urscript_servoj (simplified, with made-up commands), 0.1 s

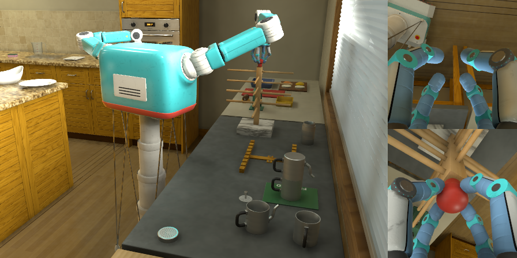R joints 109 78 -91 91 -65 96 121, 461 -363 382, 0 0 -100, -6 100 0, 28, tips 0 -20 123, 20 0 123, 0 21 122, -21 0 123. L joints 59 89 -44 126 -78 95 118, 347 360 271, 1 0 -100, 41 91 0, 29, tips 0 21 123, 21 0 123, 0 -21 123, -21 0 124. Torso joints 541. Base. Camera -1293 -1088 664, 79 51 -33, 54 -84 0
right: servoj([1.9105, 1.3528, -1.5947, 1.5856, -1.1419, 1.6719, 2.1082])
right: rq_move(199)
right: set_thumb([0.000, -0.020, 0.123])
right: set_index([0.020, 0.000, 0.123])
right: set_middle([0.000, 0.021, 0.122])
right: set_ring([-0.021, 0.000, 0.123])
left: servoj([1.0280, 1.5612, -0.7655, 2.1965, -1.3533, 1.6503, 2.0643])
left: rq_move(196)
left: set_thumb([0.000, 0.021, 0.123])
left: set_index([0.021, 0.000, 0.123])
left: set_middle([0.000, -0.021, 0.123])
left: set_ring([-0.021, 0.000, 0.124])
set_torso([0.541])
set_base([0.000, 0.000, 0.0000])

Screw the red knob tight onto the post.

right: servoj([1.9436, 1.3522, -1.6440, 1.5838, -1.1246, 1.6535, 2.5689])
right: rq_move(229)
right: set_thumb([0.000, -0.010, 0.118])
right: set_index([0.004, 0.000, 0.116])
right: set_middle([0.000, 0.006, 0.116])
right: set_ring([-0.004, 0.000, 0.116])
left: servoj([1.0302, 1.5606, -0.7647, 2.1956, -1.3520, 1.6524, 2.0652])
left: rq_move(197)
left: set_index([0.022, 0.000, 0.123])
set_base([0.000, 0.000, 0.0001])
